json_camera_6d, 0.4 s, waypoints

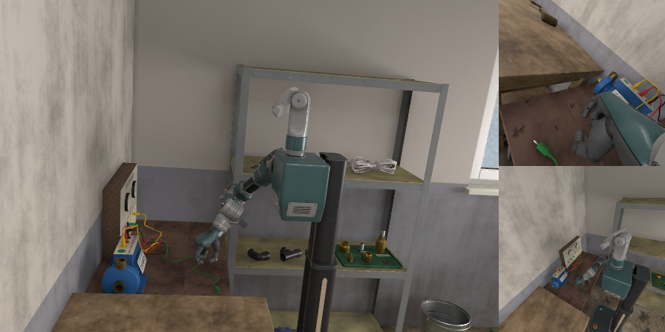R -160 360 1600, -11 99 8, -77 -3 -63, 12, tips 17 28 106, 18 66 107, 6 43 74, -10 40 66, -22 39 59. Base. Camera 851, 8 -97 -24
{"arm": {"position": [-0.160, 0.360, 1.600], "rotation": [0.625, 0.138, -0.768, -0.772, -0.035, -0.635], "gripper": 0.012, "thumb": [0.017, 0.028, 0.106], "index": [0.018, 0.066, 0.107], "middle": [0.006, 0.043, 0.074], "ring": [-0.010, 0.040, 0.066], "little": [-0.022, 0.039, 0.059]}, "base": [0.000, 0.000, 0.000]}

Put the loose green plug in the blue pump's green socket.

{"arm": {"position": [-0.108, 0.433, 1.624], "rotation": [0.434, -0.224, -0.873, -0.886, 0.072, -0.459], "gripper": 0.012, "thumb": [0.016, 0.029, 0.106], "index": [0.018, 0.066, 0.107], "middle": [0.006, 0.044, 0.074], "ring": [-0.010, 0.040, 0.065], "little": [-0.021, 0.039, 0.059]}, "base": [0.000, 0.000, -0.001]}
